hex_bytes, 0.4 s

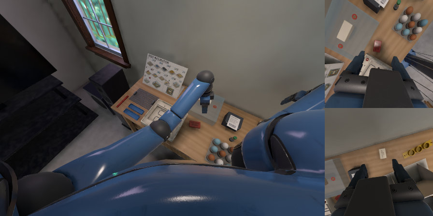R 786 552 359, 25 95 21, 79 -8 -61, 76. L 261 567 369, 29 96 -5, -17 0 -99, 80. Base. Camera 868, 0 85 53, 100 0 0

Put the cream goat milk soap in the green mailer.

86B9C58DC7A677485A317800800800800800800254800800800
